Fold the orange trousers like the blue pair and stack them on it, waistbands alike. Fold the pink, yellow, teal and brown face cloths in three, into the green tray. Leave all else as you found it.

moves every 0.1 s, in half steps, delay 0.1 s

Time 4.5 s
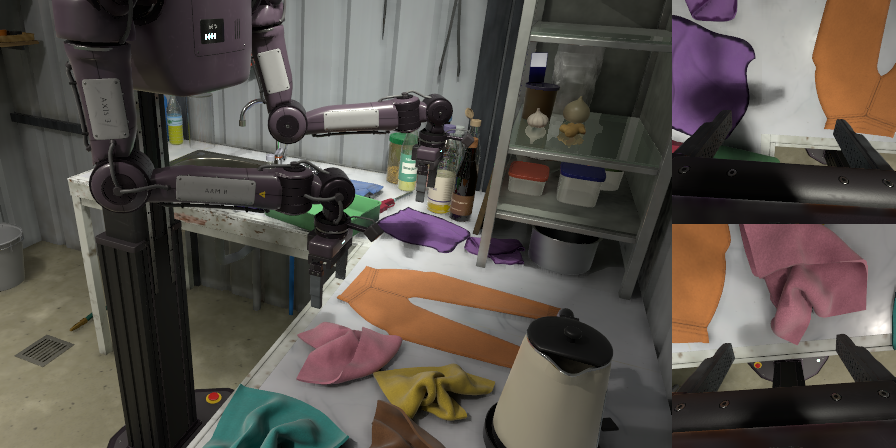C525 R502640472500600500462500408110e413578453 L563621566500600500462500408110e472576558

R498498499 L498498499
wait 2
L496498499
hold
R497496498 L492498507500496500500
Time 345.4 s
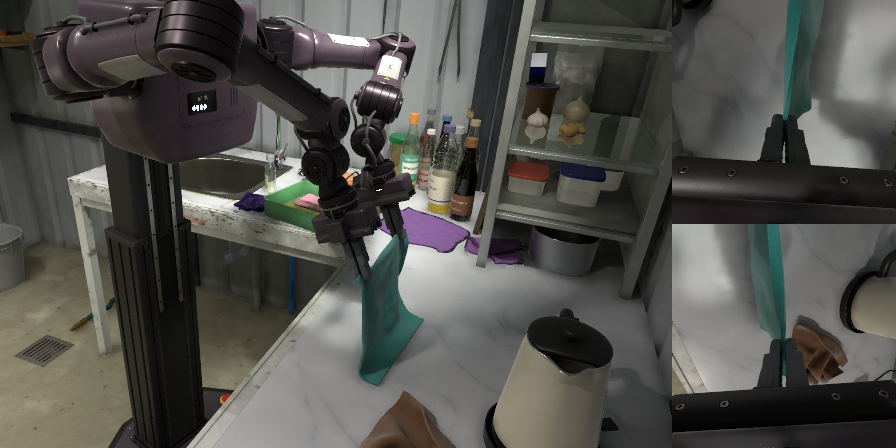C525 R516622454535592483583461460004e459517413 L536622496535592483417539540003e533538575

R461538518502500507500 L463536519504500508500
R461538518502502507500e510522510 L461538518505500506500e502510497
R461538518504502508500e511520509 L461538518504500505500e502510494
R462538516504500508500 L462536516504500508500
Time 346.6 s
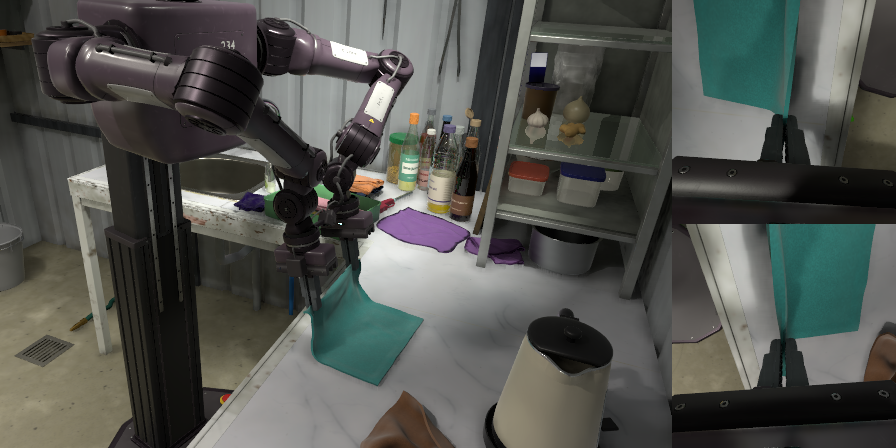C525 R493648466518598491588480457004e463533416 L514648507518598491412520543003e532548574

R467534513504500508500 L468534516504500508500
R479520507 L480520510
hold
L497500500
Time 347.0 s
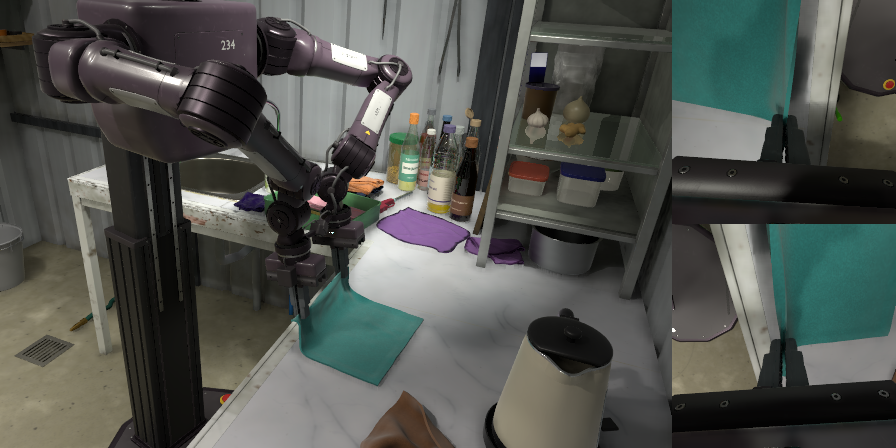C525 R489652468514599493589484457004e464537417 L510653509514599493411516544003e532550574

hold
hold
R506500495504500505500 L508498493502500507500
R516502489506500512500 L520500487506500512500
R521502486508500516500 L524500486509500515500
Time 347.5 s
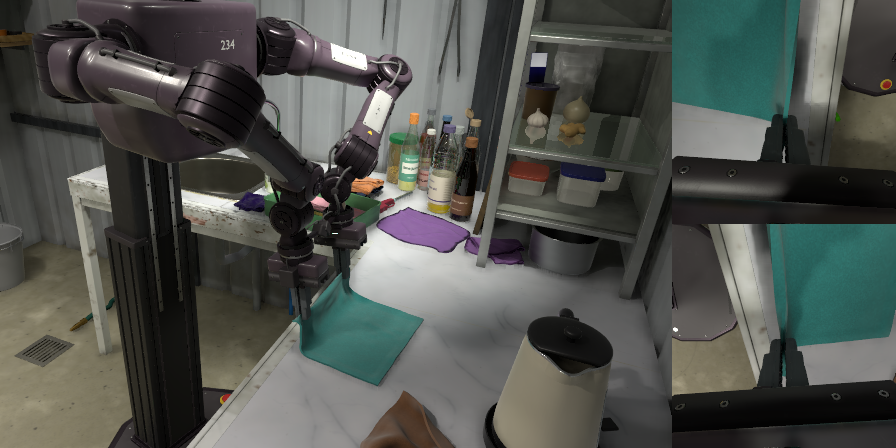C525 R491653467510599495589489456004e463537416 L512653508509599495411511544003e532550572

R521502486508500516500 L525500484509500515500
R521504486507500513500 L524504486508500516500
R521508486509500515500 L523508487508500516500
R521510486508500516500 L523510487509500515500
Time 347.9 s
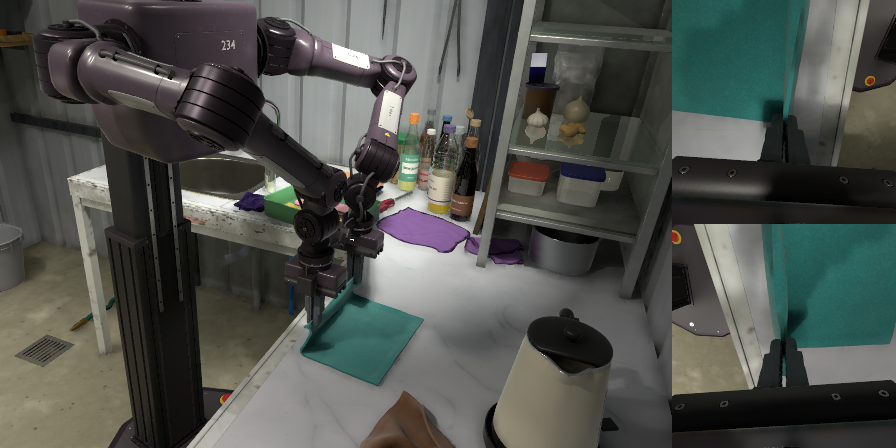C525 R497654463498600501590502456003e463538416 L518654504497600501410497544003e534550567

R521510486508500516500 L523510487509500515500
R520512487508500516500 L520512487508498516500
R517516488508500516500 L516516489508500516500e507504462
R514518488508500516500 L515518491508500516500
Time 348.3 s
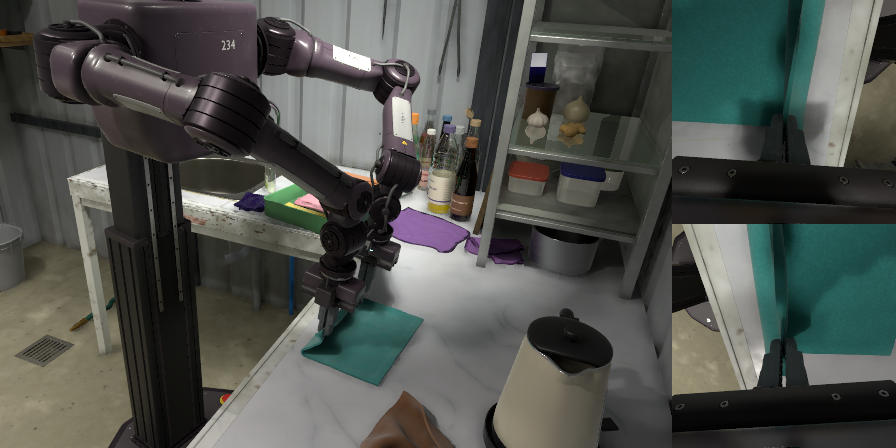C525 R502657461485599507589516457003e465542421 L523658502485599507412483543003e535551560

R514520488508500516500e513542535 L516518489508500516500
R514532488507500518500e511560551 L516530489509500517500
R512540491508500519500e514564574 L515538491509500517500
R506524495e510540556 L509524495
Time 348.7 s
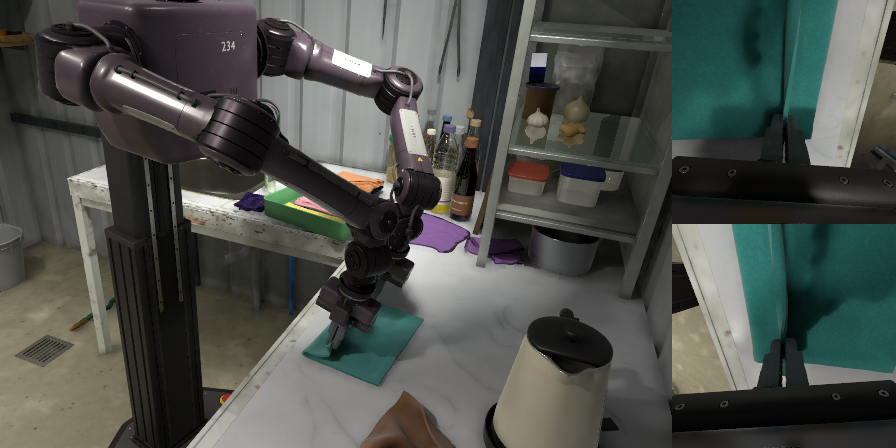C525 R506664458472595514585531458003e467553431 L527664499472595513415469542003e535555549

R501504498 L501506498503500502500
R493498499500500500500 L496498502
hold
hold
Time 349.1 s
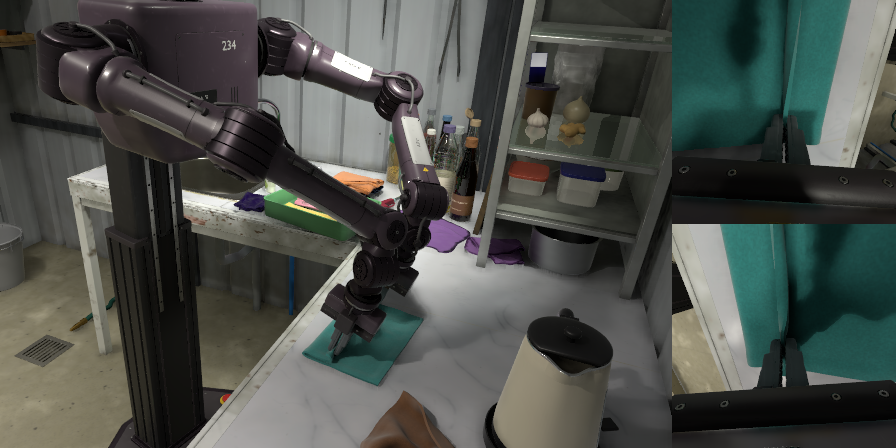C525 R506665459471595514585532459003e467554433 L527665499471594514415467541003e535556548

hold
hold
R495498496 L498498499
R494498495 L497498498
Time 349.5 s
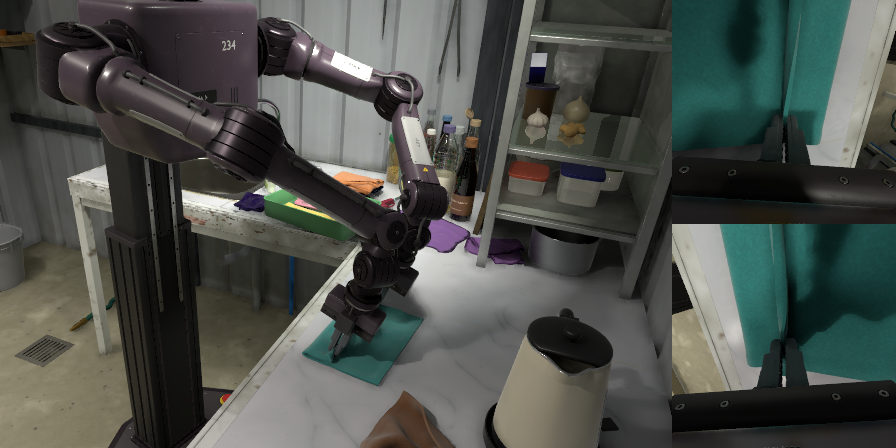C525 R506665458471595514585532458003e467554433 L527665499471594514415467541003e535556547

hold
hold
hold
R500498497 L504500498
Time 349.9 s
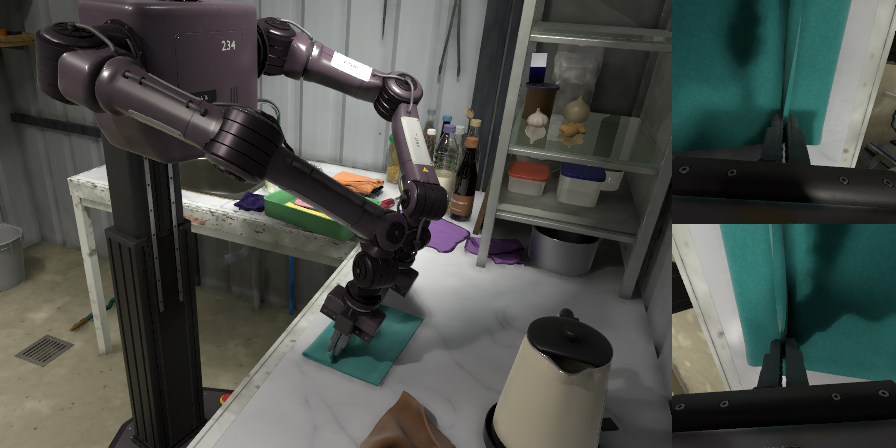C525 R506665458471595514585532458003e467554433 L527665499471594514415467541003e535556547

R501498496 L509498495
L505498496
hold
R496498499 L499498502
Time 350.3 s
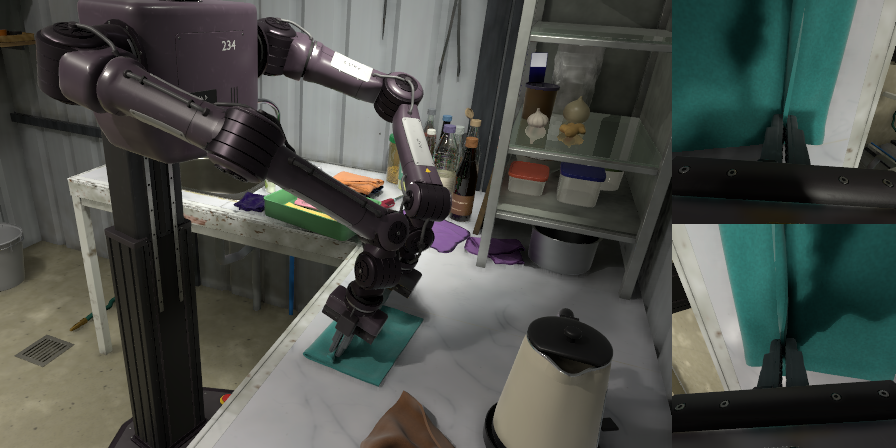C525 R507665457471595514585532458003e468554433 L529665498471594514415467541003e535556546

hold
R496498499500500500516 L499498502500500500517
L497498500
hold
hold
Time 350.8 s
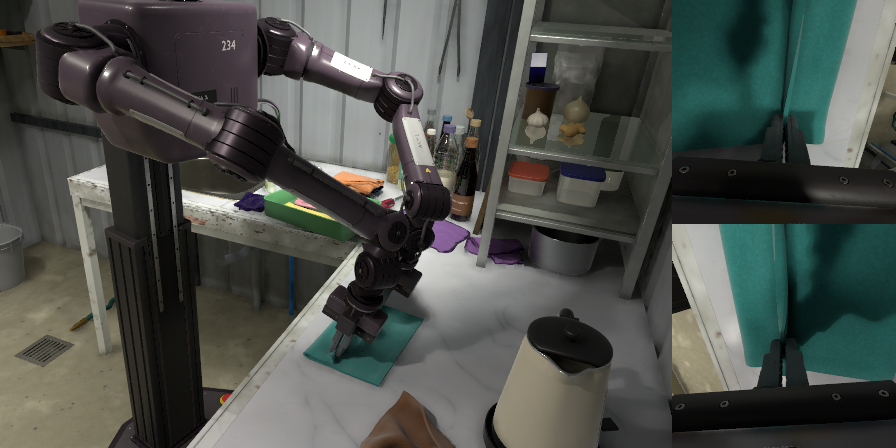C525 R507665458471595514585532458007e467554433 L529665498471595514415467541003e535556546

hold
hold
hold
hold
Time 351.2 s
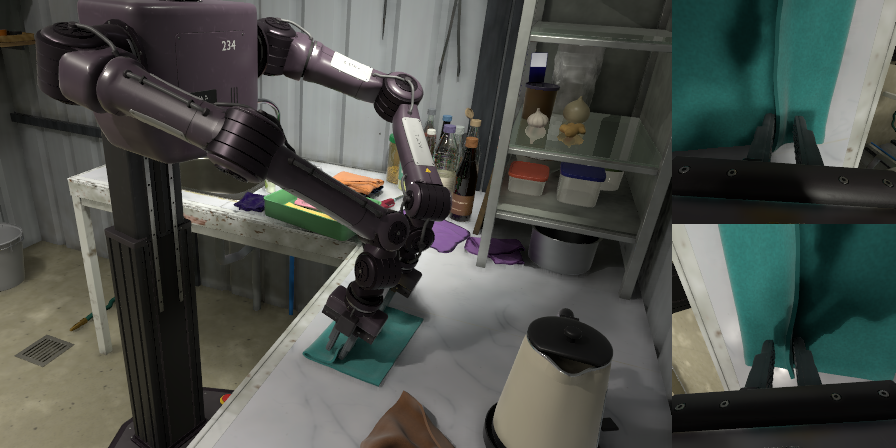C525 R507665457471595514585532458019e468554434 L529665498470594514415467541020e535556546

hold
hold
L496498499
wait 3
R510498490494500488500 L512498491494500488500
R525498484488500476500 L528496484488500476500
R525496484488500476500 L528496484487500475500
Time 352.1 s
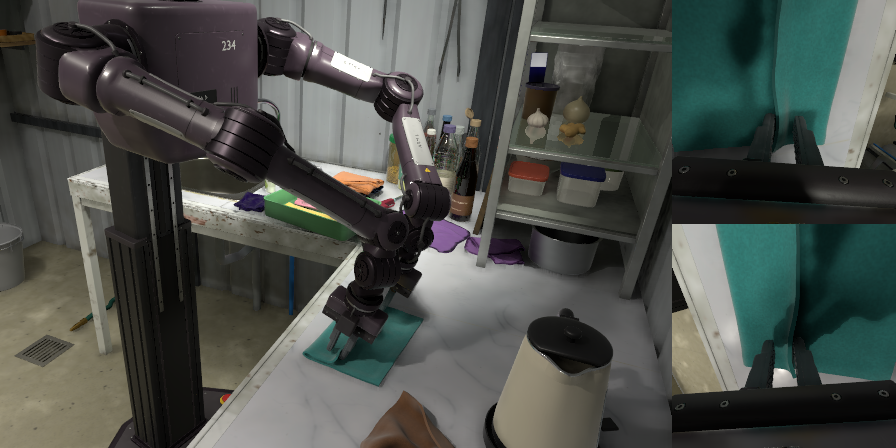C525 R509665456477597511587526458019e467553429 L531665497476596512413474542020e535555549

R521496489490500480500 L521496486489500479500
R521496486490500480500 L520496487491500483500
R521494486492500481500 L523496487492500484500
R525490484494500488500 L525490484494500488500
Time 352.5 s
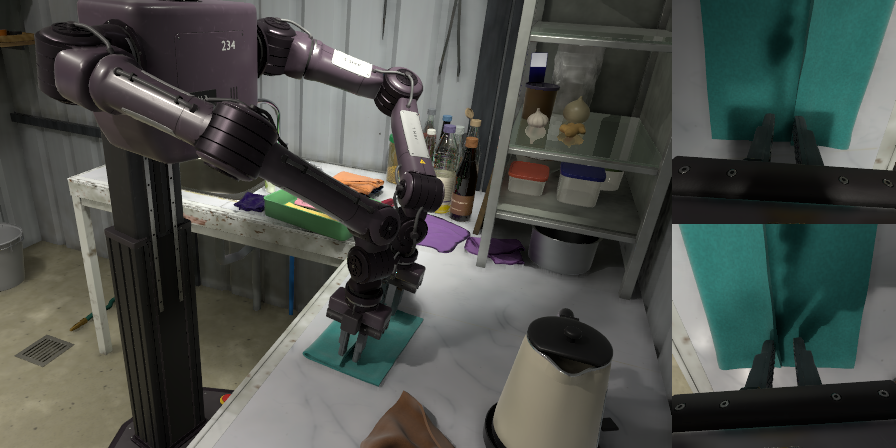C525 R515665453492600503590508456019e465550425 L537665494492600504411491544020e536554552

R529484482496500495500 L527484481496500492500
R532482479498500496500 L530482480498500493500
R527484481498500496500 L527482481498500496500
R514488488 L515488487
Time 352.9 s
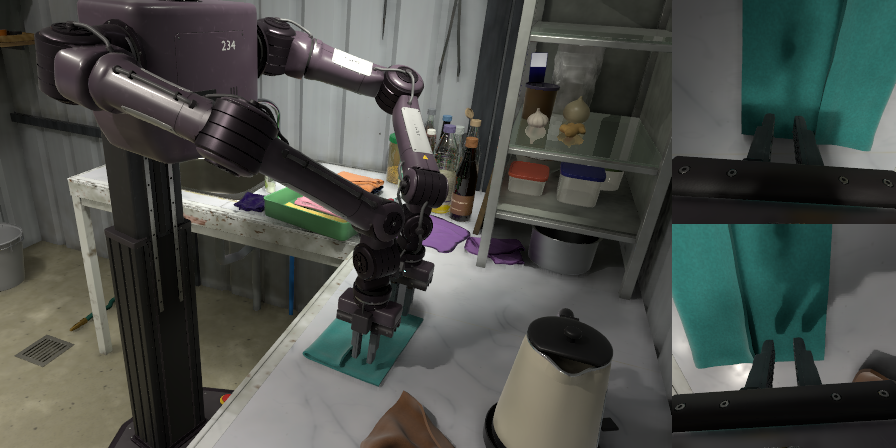C525 R522662449497600501590503456019e466549426 L543662490498600501410498544020e536552551

hold
L497498500
hold
hold
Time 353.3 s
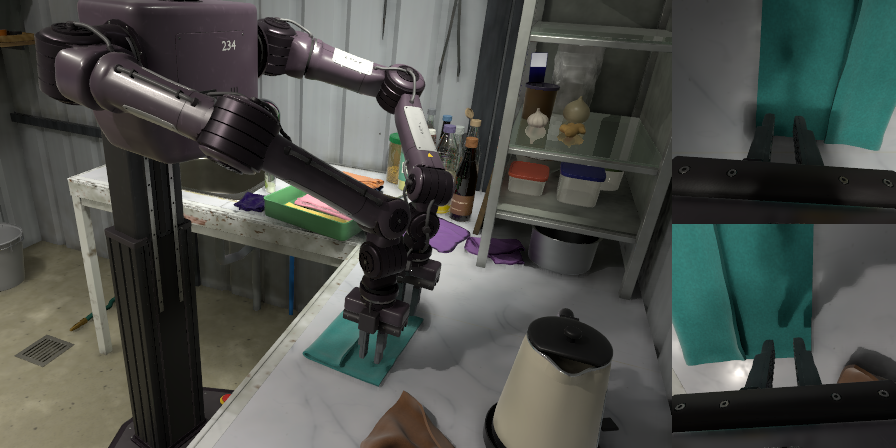C525 R523661448498600500590502456019e466549426 L545661489498600501410498544020e536552550

Re493522499
R497500500e485538496
Re484544498
Re484542501
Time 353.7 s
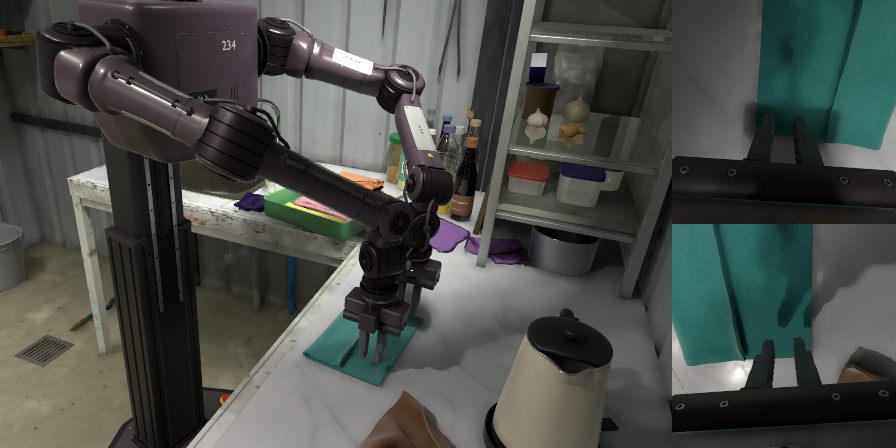C525 R523661448498600500590502456019e464555425 L545661489498600501410498544020e536552550

R496498499e486538502
Re486536505 Le501496493
Re485536506
Re484538511
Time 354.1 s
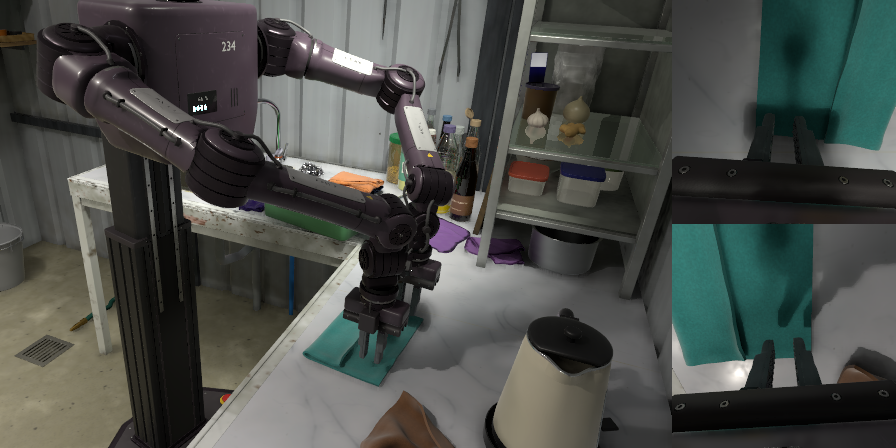C525 R523661448498600500590502456019e461562424 L545661489498600501410498544020e536552550

Re480546513 L497498500
Re485538513
Re488530516
Re488530516
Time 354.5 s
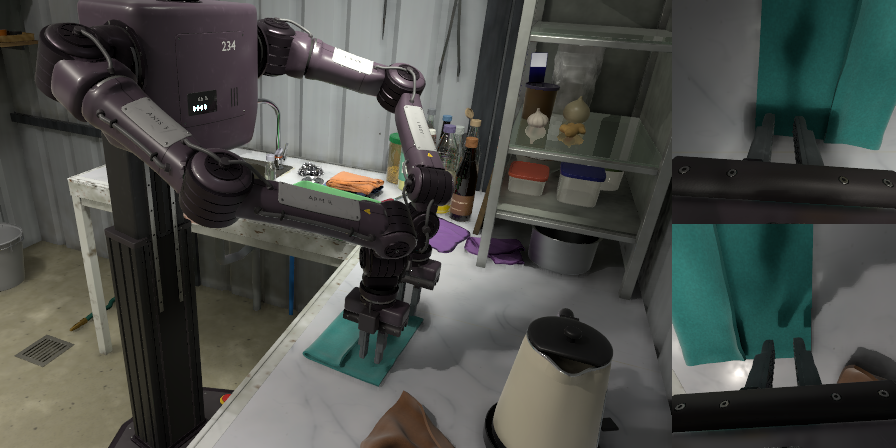C525 R523661448498600500590502456019e457571426 L545661489498600501410498544020e536551550

Re487530517
Re485530519
Re487526520
Re487526520
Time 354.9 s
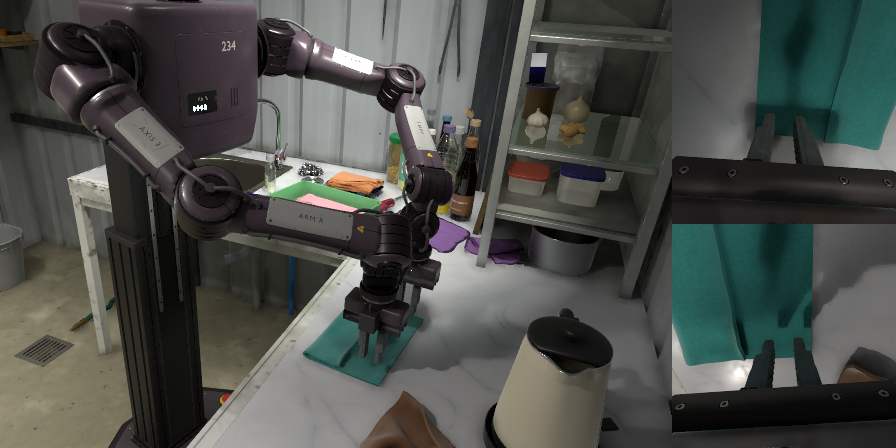C525 R523661448498600501590502456019e453578430 L545661489498600501410498544020e536551550

Re486526522
Re486526522
Re484526523
Re483526525
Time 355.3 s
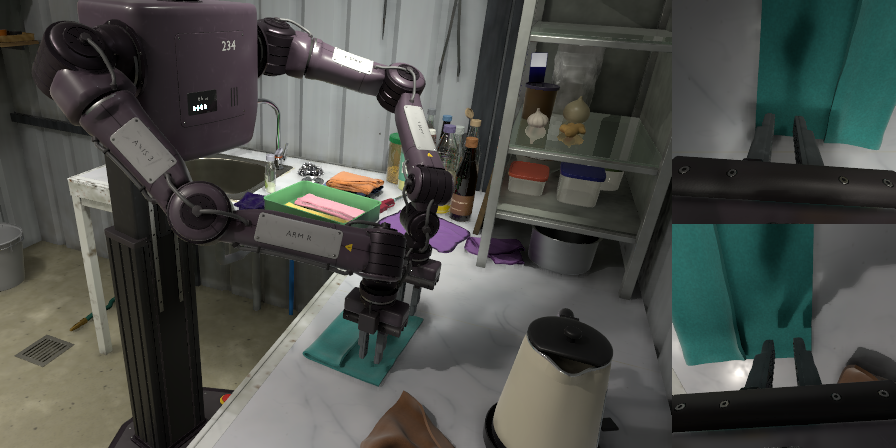C525 R523661448498600501590502456019e449585435 L545661489498600501410498544020e536552550

R498500499500500500518e488516521 L498498499500500500518
R502504497502500501500e504500511 L502502497502500501500
R505504494502500501500 L506506495
R507504491500502503500 L509508495502502504500
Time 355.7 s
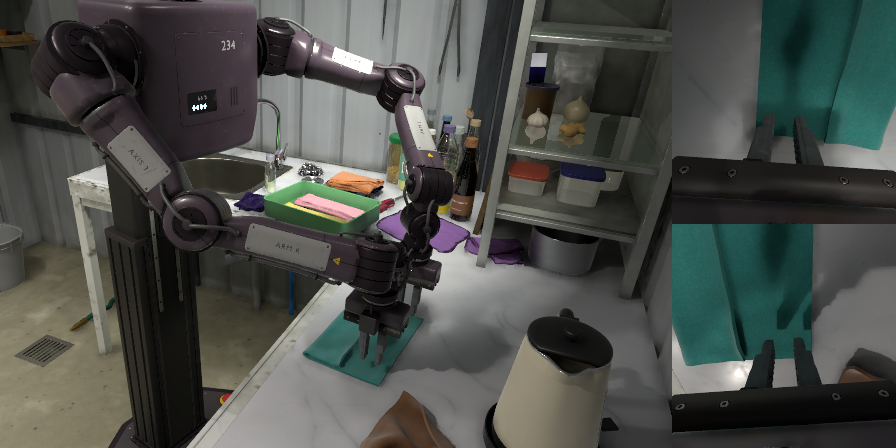C525 R524662448497600501590503456019e448586438 L546662488497600501410497544020e536552548

R508506493502502504500 L508506493502502504500
R509504495502500504500 L506504495502500504500
R506504495502500504500 L505504496502500504500
R506504495503502502500 L508506496502502504500
